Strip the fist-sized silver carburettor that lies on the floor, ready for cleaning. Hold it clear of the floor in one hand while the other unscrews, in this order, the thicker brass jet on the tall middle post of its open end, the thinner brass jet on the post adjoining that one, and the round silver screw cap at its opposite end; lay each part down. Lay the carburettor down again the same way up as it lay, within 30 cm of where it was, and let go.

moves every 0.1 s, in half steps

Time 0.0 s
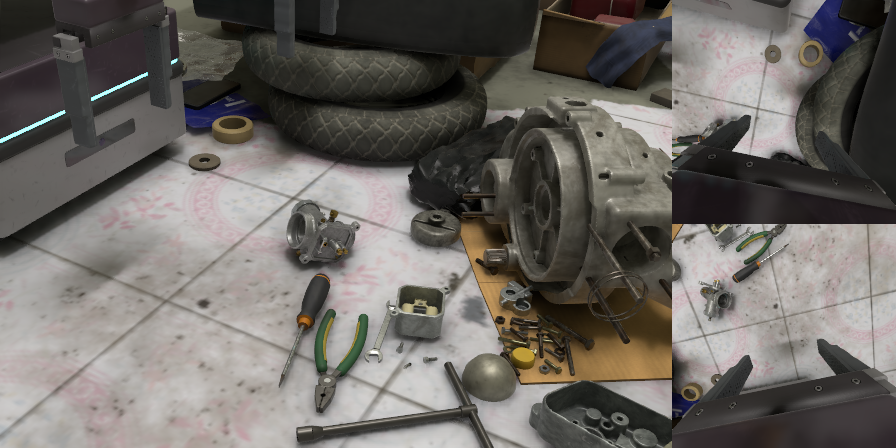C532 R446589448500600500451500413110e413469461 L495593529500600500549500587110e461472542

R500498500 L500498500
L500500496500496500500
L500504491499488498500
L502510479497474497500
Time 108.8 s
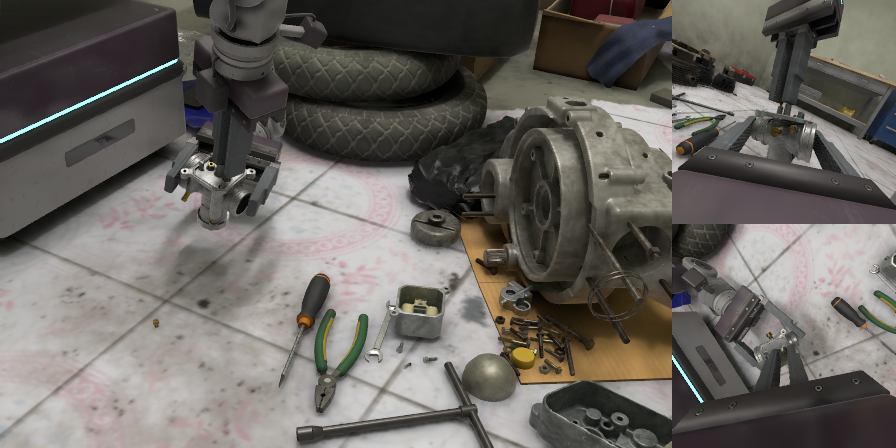C532 R473607457484595527555532423014e432510457 L467617456485495401403479515094e462559532

R500498500481606530500
R500498500481608530500
R498498501482608530500
R500498500482608530500
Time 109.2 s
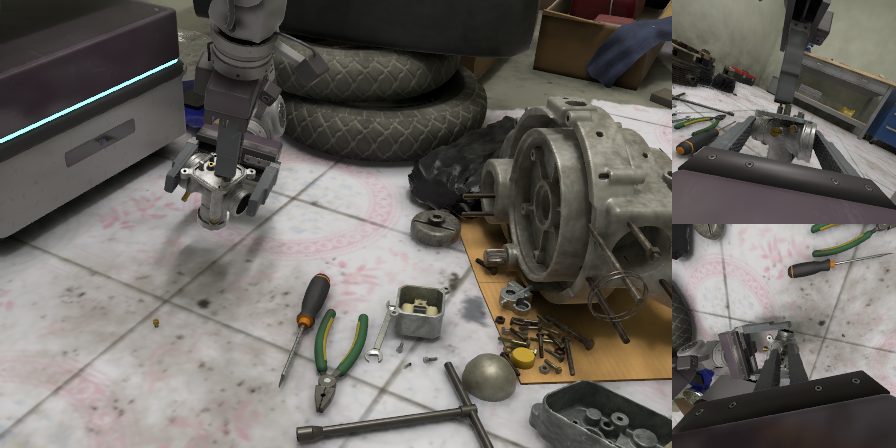C532 R473607457484595527476522406014e432510457 L467617456485495401403479515094e462559532

R500496500482606530500
R500498500482606530500
R500498500481608530500
R500498500481608530500
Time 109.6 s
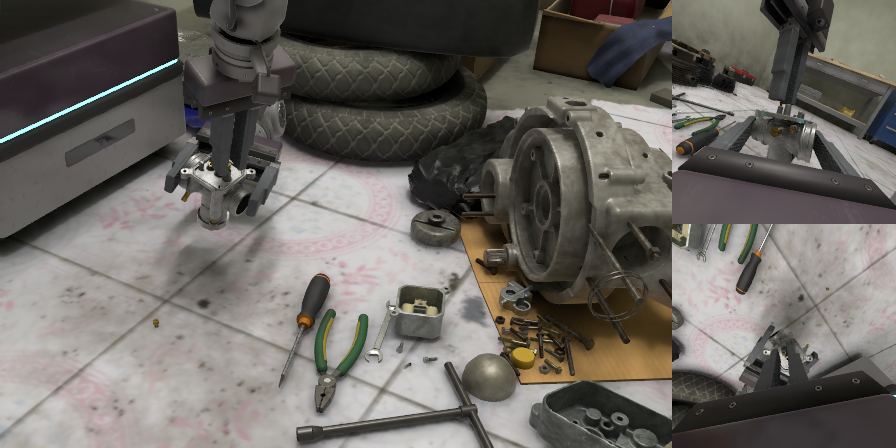C532 R473607457483595526413498451014e432510457 L467617456485495401403479515094e462559532

R498498501482606530500
R498498501482606530500
R500498500482608530500
R500498500482608530500
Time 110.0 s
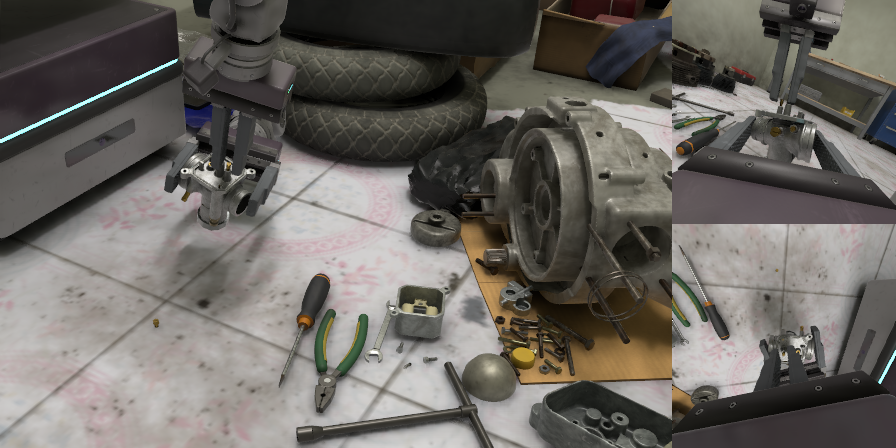C532 R473607457484595527407476529014e432510457 L467617456485495401403479515094e462559532

R500498500481608530500
R498498501481606530500
R498498501482606530500
R500498500482608530500
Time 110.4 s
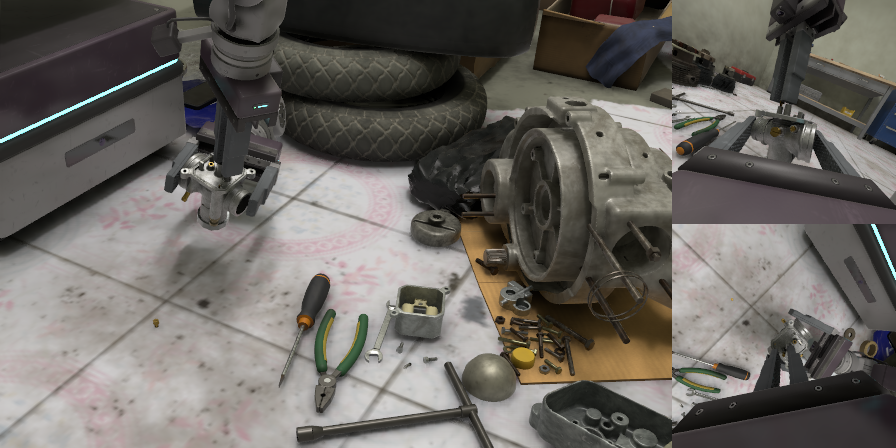C532 R473607457484595527463469588014e432510457 L467617456485495401403479515094e462559532

R500498500485584524500
R500498500492540512500
hold
hold
R498498501500500500486
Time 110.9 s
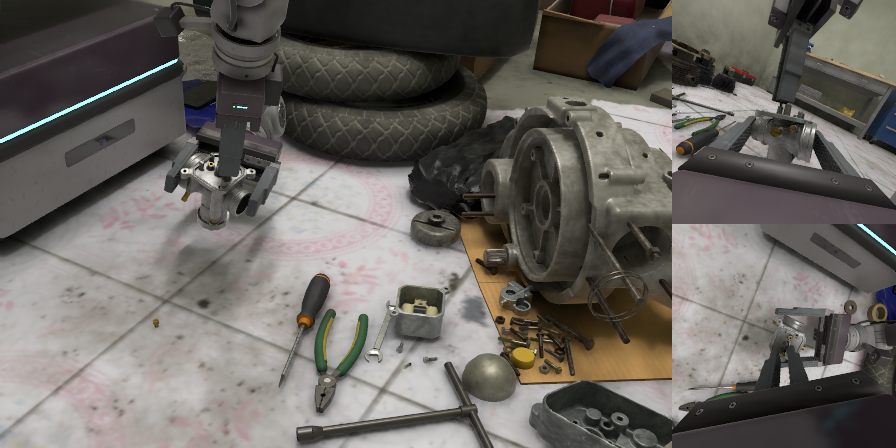C532 R473607457483595527492471595014e432511457 L467617456485495401403479515094e462559532

hold
hold
hold
R500500500501492497500
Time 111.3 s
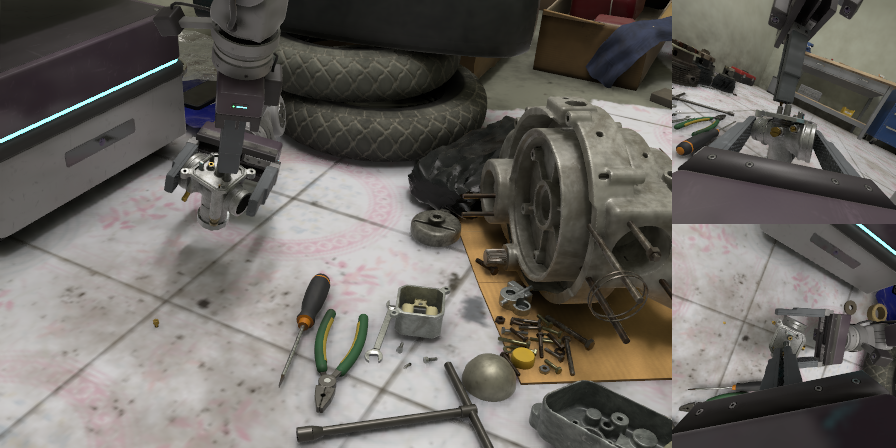C532 R473606457483595527492471595004e432510457 L467617456485495401403479515094e462559532

R500500500507456486500
R500498500514416476500
R500498500518398470500
R500498500519394470500
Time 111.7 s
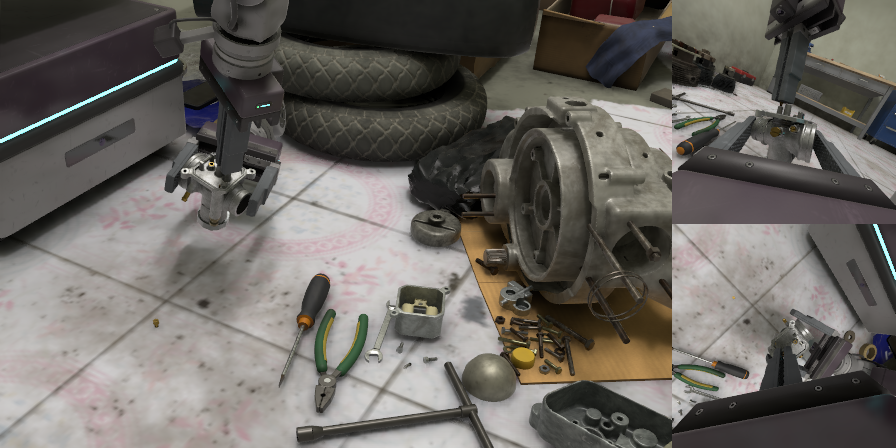C532 R473607457483595527442469575004e432510457 L467617456485495401403479515094e462559532

R500498500519394470500
R498498501519394468500
R498498501519392468500
R498498501518392470500
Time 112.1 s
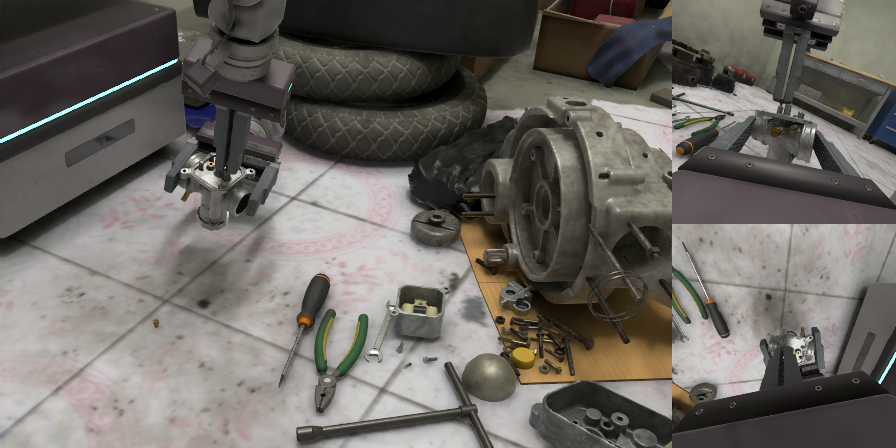C532 R473607457484595527402482506004e432510457 L467617456485495401403480516094e462559532

R500498500518392470500
R498498501519394470500
R498498501519394470500
R498498501518392470500
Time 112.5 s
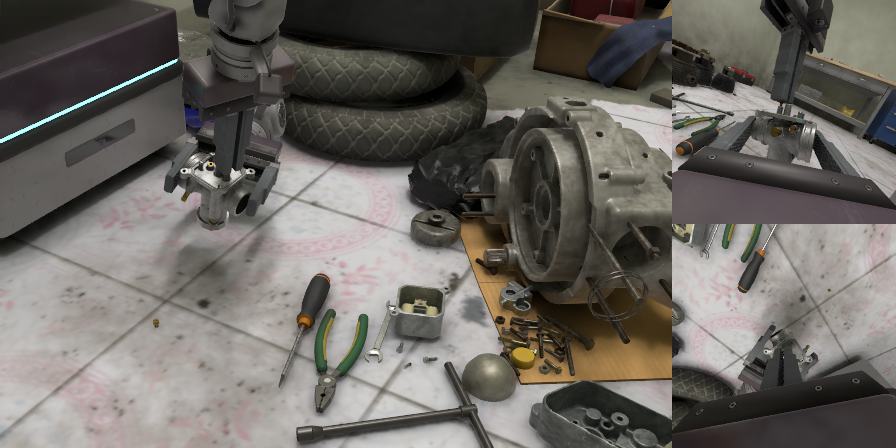C532 R473607457484595527426507433004e432510457 L467617456485495401403480516094e462559532

R498498501518392470500
R498498501518392470500
R498500501518394470500
R498500501518394470500
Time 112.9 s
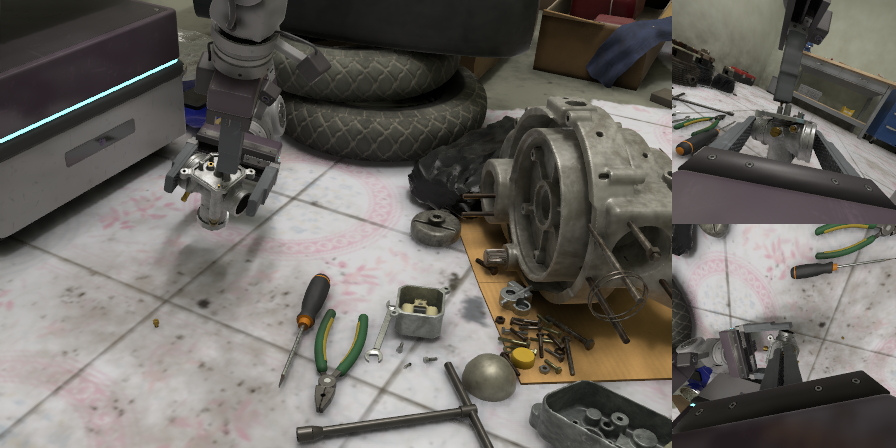C532 R473607457484595527499527404004e432510457 L467617456485495401403480516094e462559532

R498498501519392470500
R498498501519392470500
R498498501518392470500
R497500499518394470500
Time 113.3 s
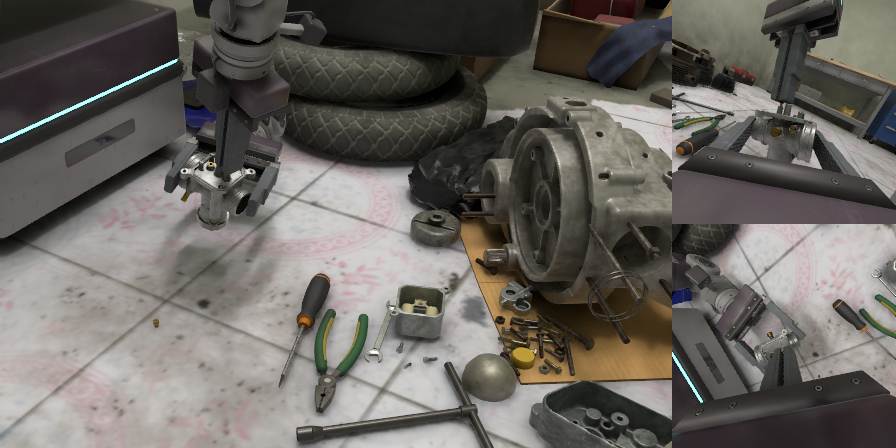C532 R473606457483595527573530439004e432510457 L467617456485495401403479516094e462559532

R497500499518394470500
R500498500517392469500
R500498500519392468500
R498498501519392470500
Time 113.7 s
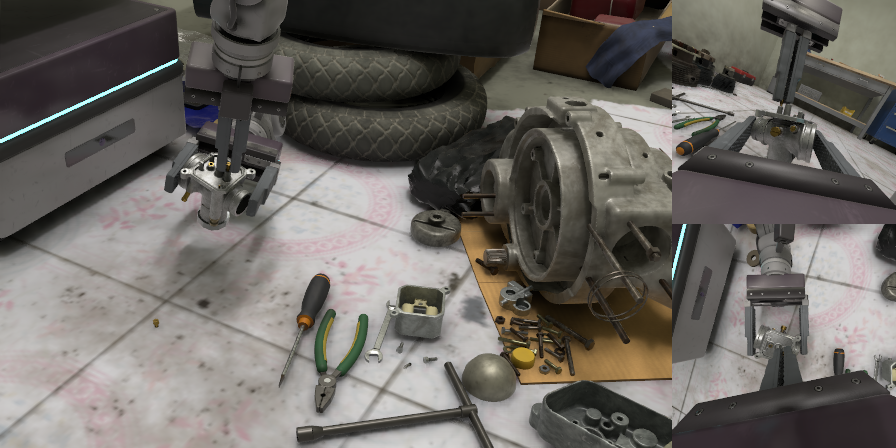C532 R473606457484595527598513514004e432510457 L467617456485495401403479515094e462559532

R498500501518394470500
R500500500516400471500
R500498500512438482500
R500498500504478494500
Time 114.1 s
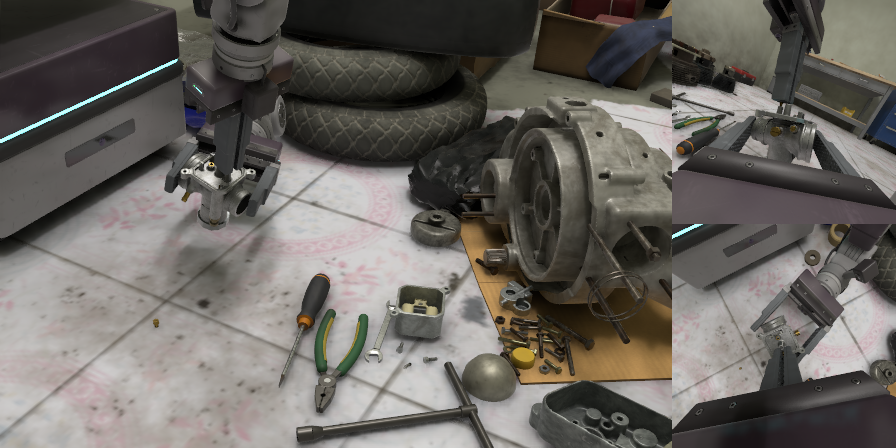C532 R473607457483595527569492572004e432510457 L467617456485495401403479515094e462559532

R500498500501496497500
hold
hold
hold
R500496500
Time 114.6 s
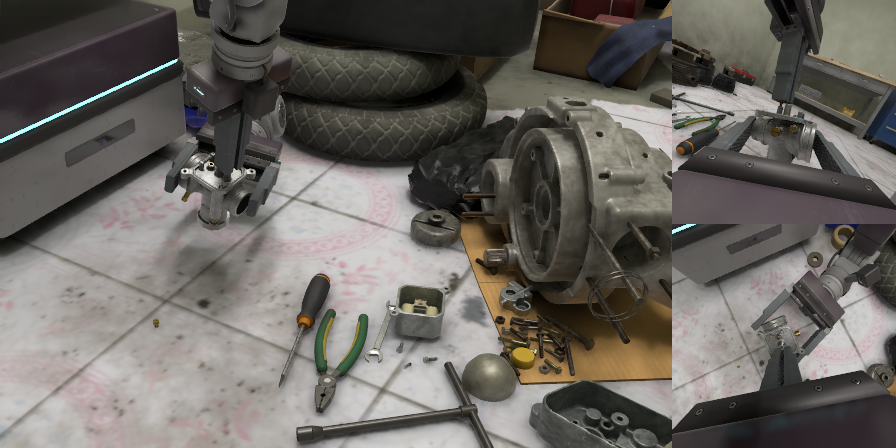C532 R473606457484595527567491573004e432510457 L467617456485495401403479515094e462559532

R499494498
R499492498
hold
hold
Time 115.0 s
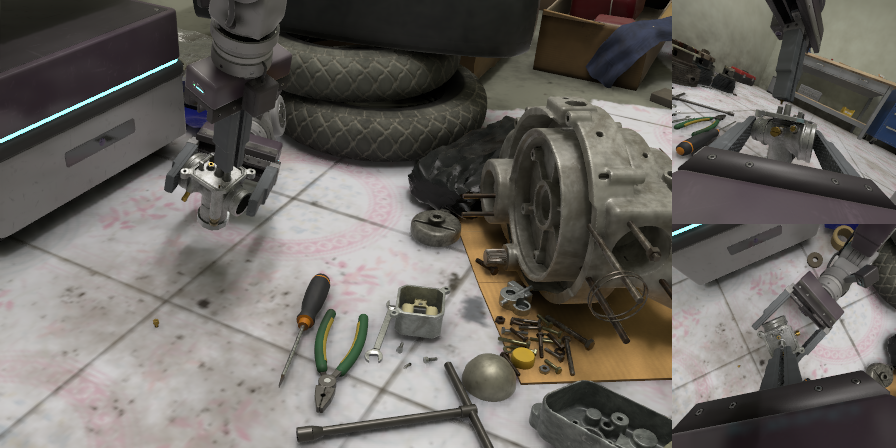C532 R473606457484595527568491573004e432510456 L467617456485495401403479515094e462559532

hold
R502492499
R501488497498502501500
R500484491496508502500
R497486484495518504500
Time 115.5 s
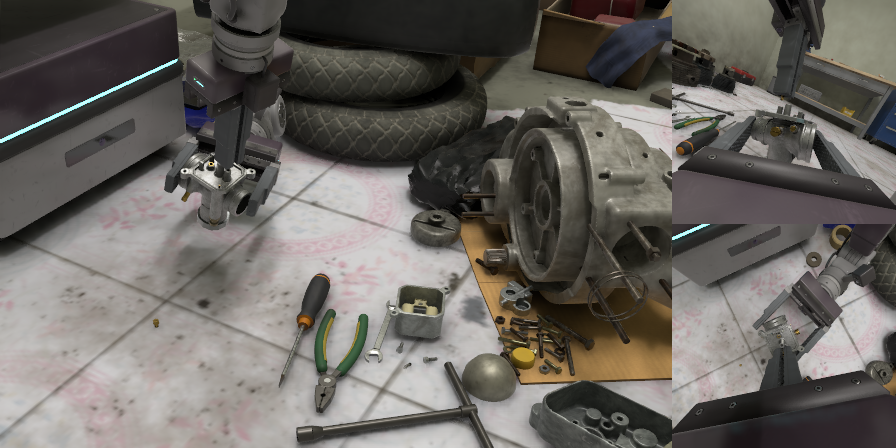C532 R473604456484595526569492572004e432508456 L467617456485495401403479515094e462559532

R492494473490538507500
R488504462484556509500
R483510453479574512500
R483512446477586512500
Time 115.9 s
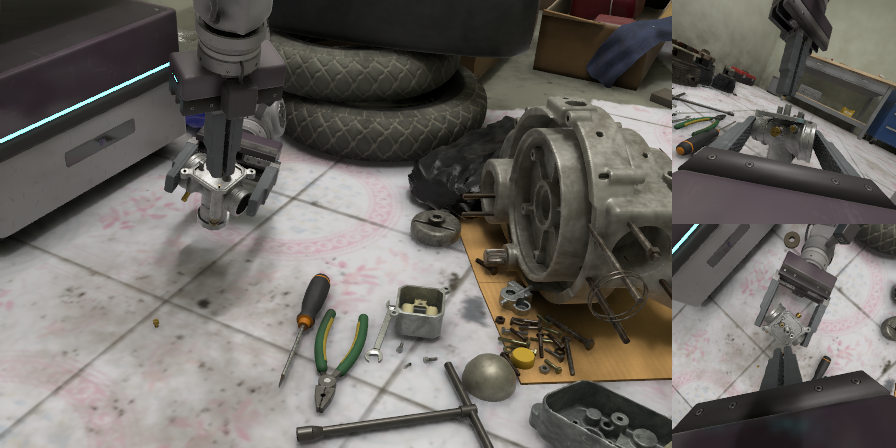C532 R471604448487597522592503539004e430505453 L467617456485495401403479515094e462559532

R481512443477590512500
R479512443479590512500
R481518447480590509500
R484524450481588506500
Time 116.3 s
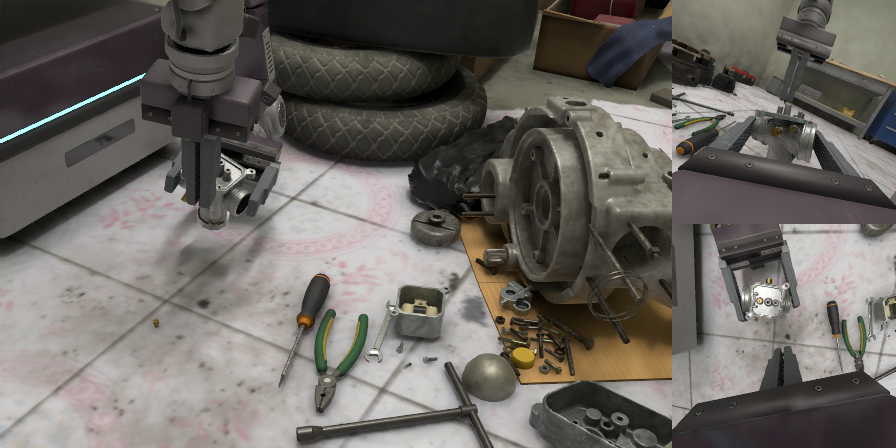C532 R467608436492599514595512472004e427502449 L467617456485495401403479515094e462559532

R487538460483588505500
R488550468485588505500
R491562475486586502500
R493568479487584501500
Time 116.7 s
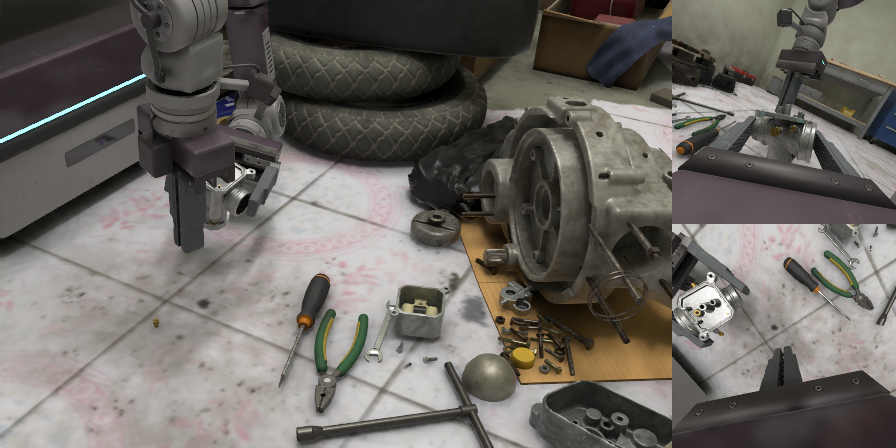C532 R465619429495600507558509419004e427508446 L467617456485495401403479515094e462559532

R494572481489584500500
R494570481488582499500
R495564483490576498500
R495556485492566497500
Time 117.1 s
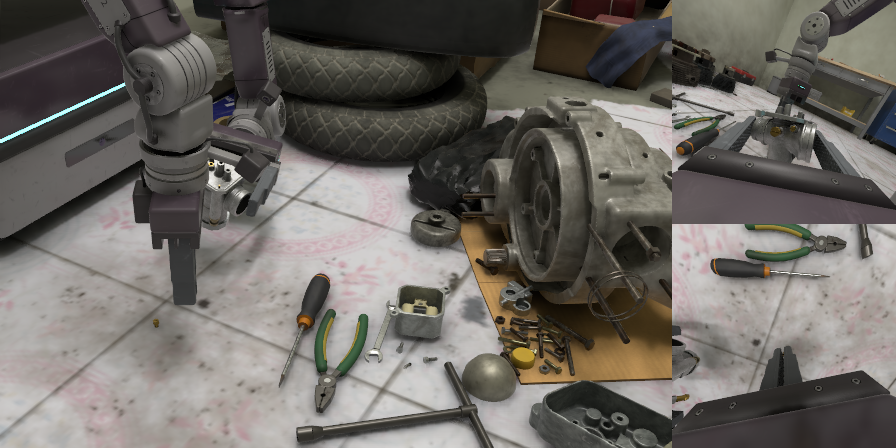C532 R463634424498600502502502400004e427519445 L467617456485495401403479515094e462559532

R495544489494548496500
R498532495497530497500
R501522497
R499516498
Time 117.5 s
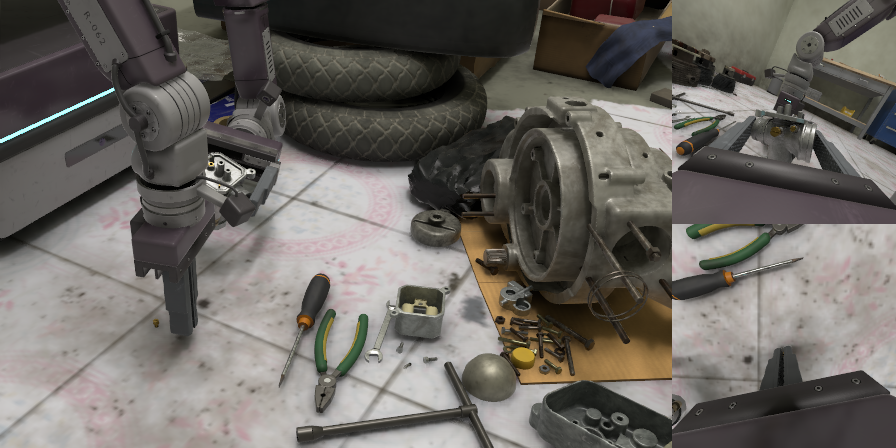C532 R463642423499600500478500403004e427527444 L467617456485495401403479515094e462559532

R500510500499500498500
R500506500
hold
hold
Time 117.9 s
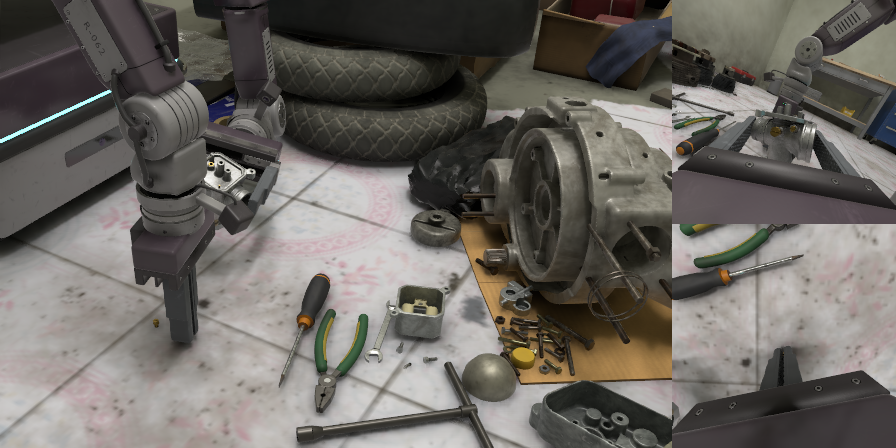C532 R463644423500600500478500403004e426528444 L467617456485495401403479515094e462559532

hold
R500498500500500500510
hold
hold
hold
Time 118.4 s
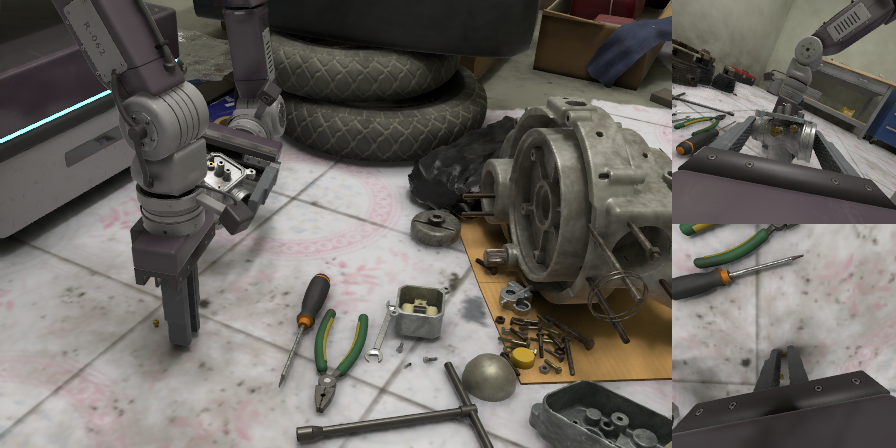C532 R463644423500600500478500403014e426528444 L467617456485495401403479515094e462559532

hold
hold
R500492500
R500486500500502500540
R501476502500508500540 L501496502502500505500
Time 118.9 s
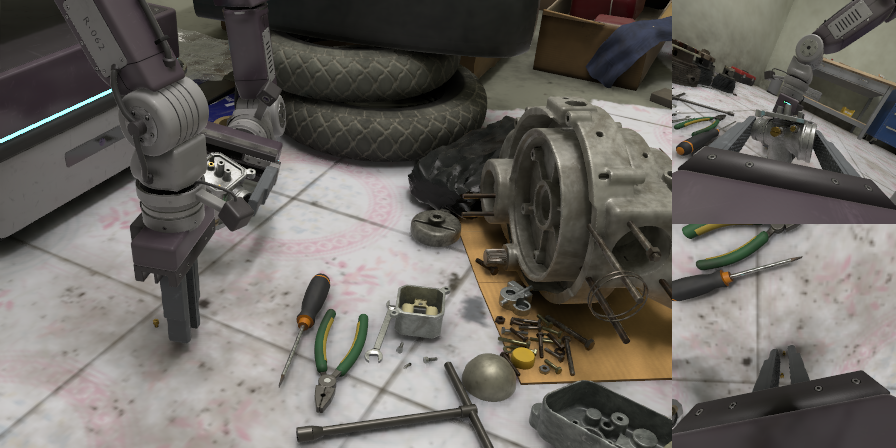C532 R463643423500600500476500403032e426527444 L467617456485496401403479515094e462559532

R499466503502518499540 L502498505504498514500
R500456504502538499513 L507498510509494526500
R502448505504556500500 L510498513513492540500
R503436507506574499500 L514498518516490550500
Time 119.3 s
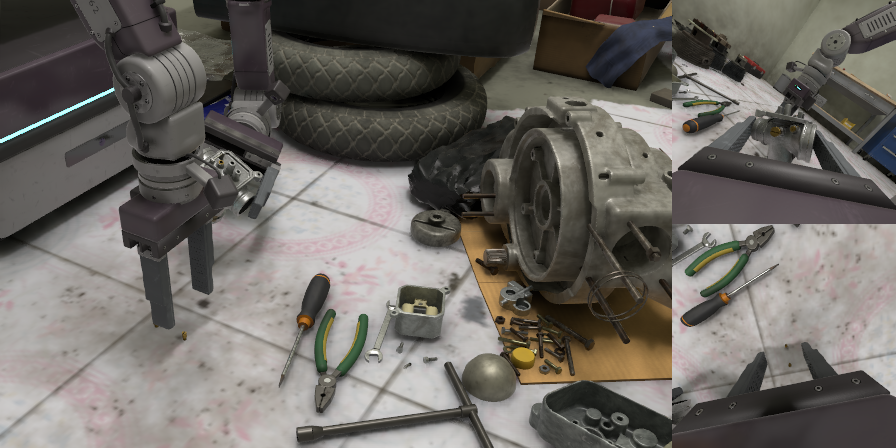C532 R463633424501600502446502416060e427518444 L469617458490500400411456508094e465555532

R502428510506586499500 L513500520517488558500
R500422511507592501500 L514500522516486561500
R502422510509592500500 L514500522514484562500
R502422510510592502500 L514500522514484562500
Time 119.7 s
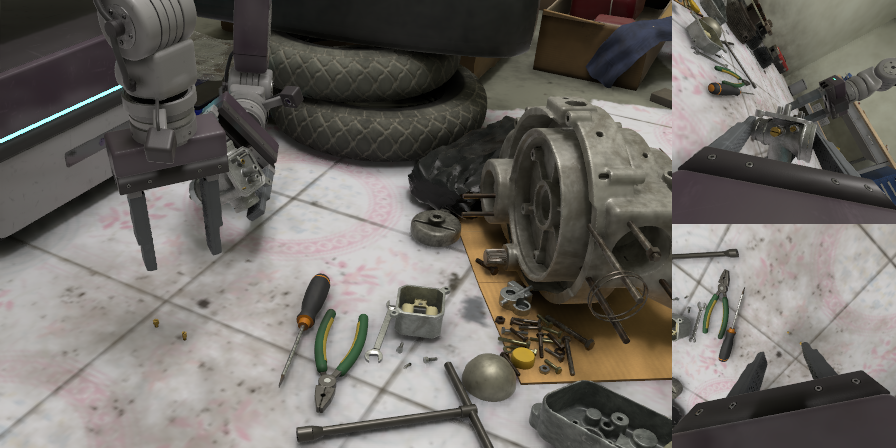C532 R464616426503600506405505468060e425503444 L472618463499510400440420493094e469548533

R503424512511592504500 L516498521514484562500
R503426512512590503500 L517498523512482562500
R502430510511584504500 L515500524511480561500
R501442508509568505500 L514500522510478561500
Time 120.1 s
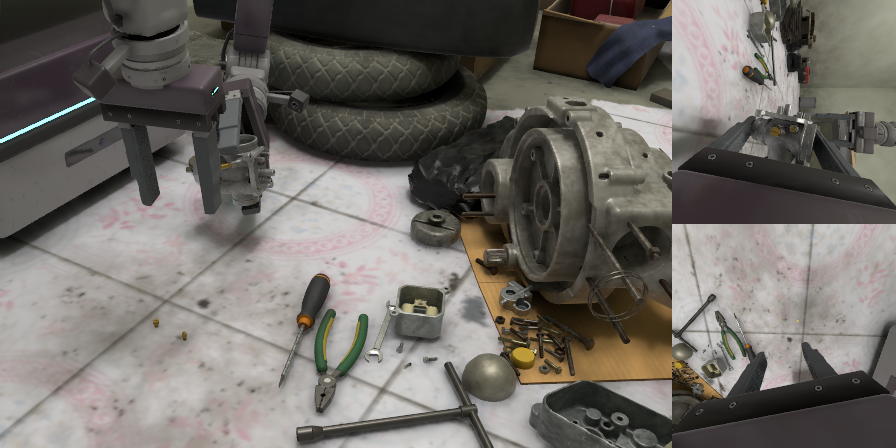C532 R464601428506599510405502532060e421491445 L475618468507520402484404479094e473542534

R501456506508550503500 L514500522510476561500
R500474504504530500500 L515500524510476561500
R501488506503516501500 L513500525507476560500
R505496517504516500500 L512500523507474560500
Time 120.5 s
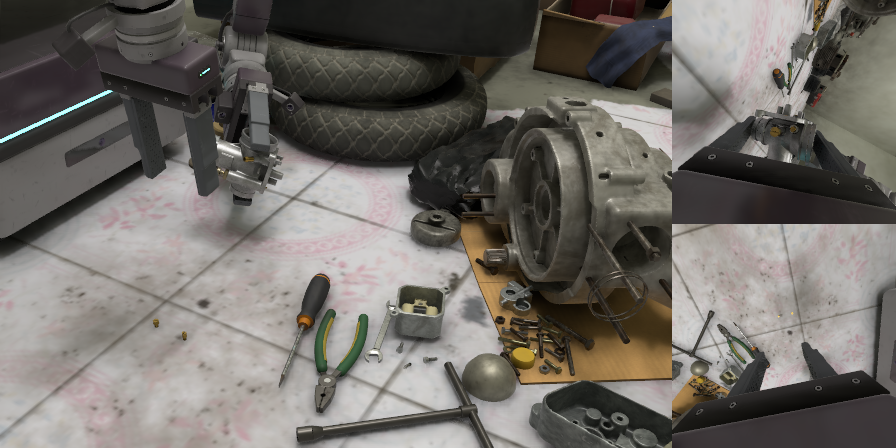C532 R465597430507599512414500551060e419487446 L478619474513531406533409475094e475535536

R510496533506524499500 L514502522507472560500
R516496556509538500500 L515500524504470559500
R521494576512552503500 L513500525504470559500
R524494590517564503500 L513500525504468559500
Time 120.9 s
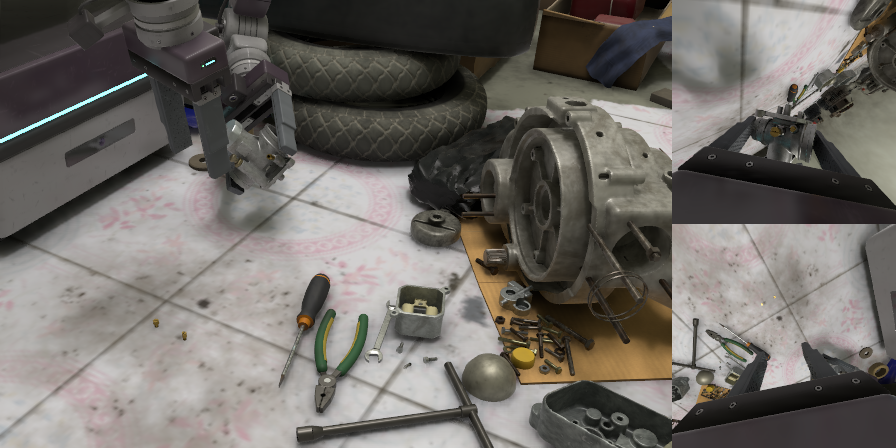C532 R468596440510598516430495572060e421485451 L481620478517540410570431482094e477529537

R525494596518568505500 L513500525504468557500
R527494600521570508500 L512500523505468555500
R527492600522572510500 L512498521505468550500
R527492600520572511500 L509498516502474539500
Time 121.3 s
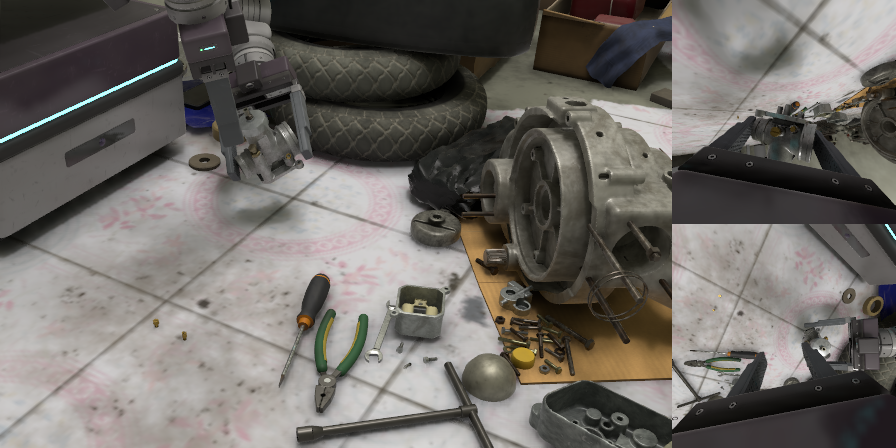C532 R474595464515596524483479596060e423482460 L484620484520551416595469503094e478523538

R525494596521568513500 L507498510501482526500
R524496584518560512500 L502498505499492513500
R519498568516548511500 L502496504500498504500
R514504546512532508500 L501496502
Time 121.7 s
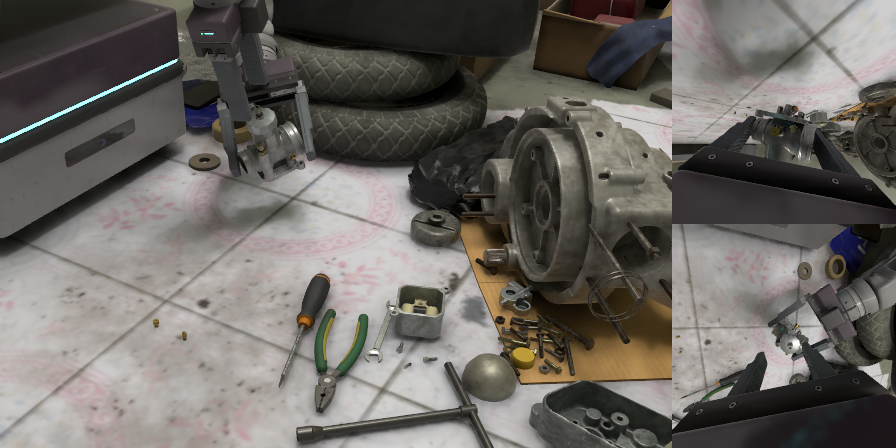C532 R479595481517594528524468592060e425482468 L485621485519553417597478509094e478521539

R509512526506516504500
R506514515503506501500
R503510507
hold
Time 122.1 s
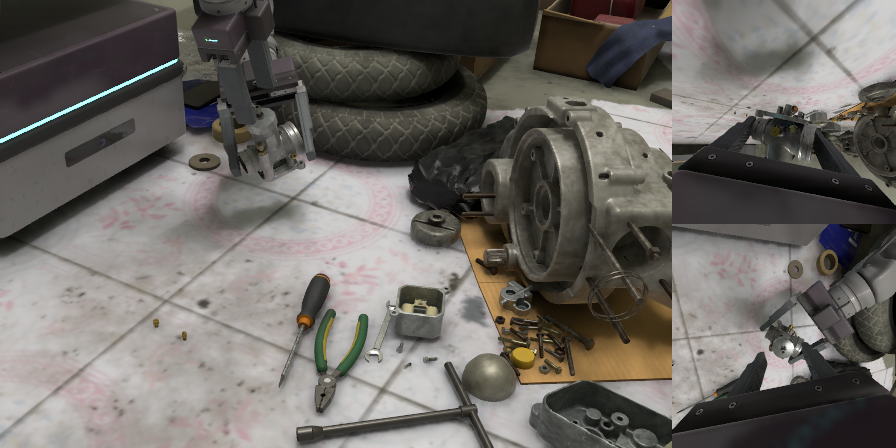C532 R480598484517594529529467590060e427485470 L485621485520553417597478509094e478521539

hold
hold
R500502500500502500500
R501508502
R502514505502504499500
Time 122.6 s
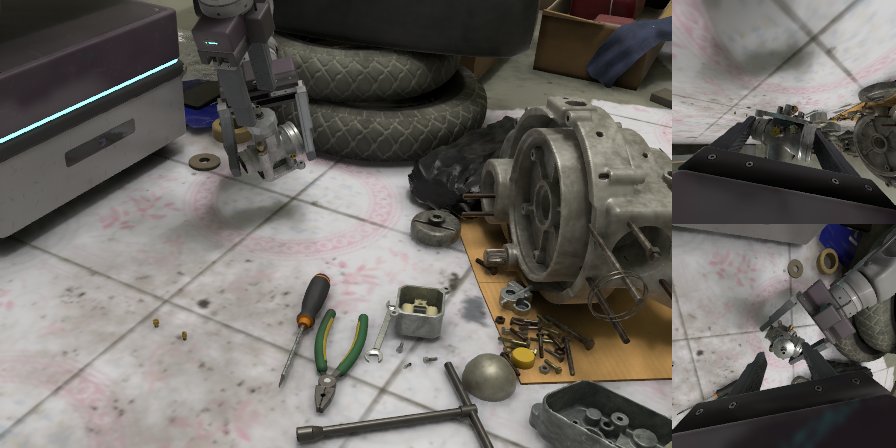C532 R480599484517594529530467590060e428486470 L485621485520553417597478509094e478521539

R503520507502506499500
R503522507503508501500
R502522505
R502516504500504500500
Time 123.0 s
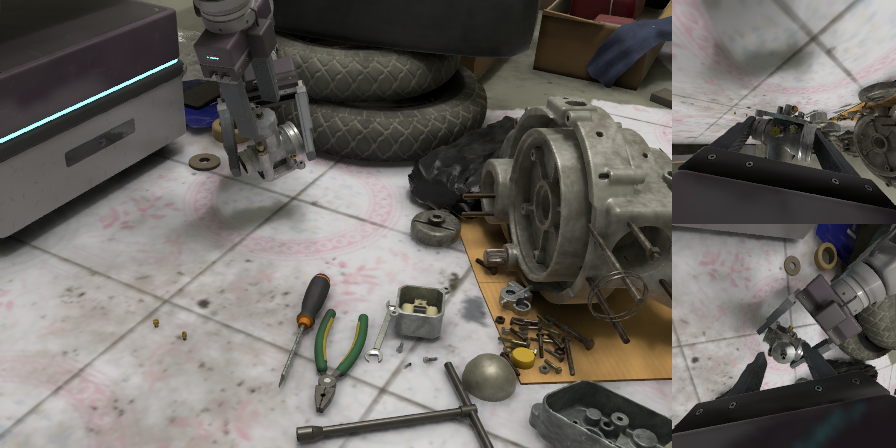C532 R481604485518594530534466588060e429490471 L485621485520553417597478509094e478521539

R502510504
R502504504
R501502502
hold
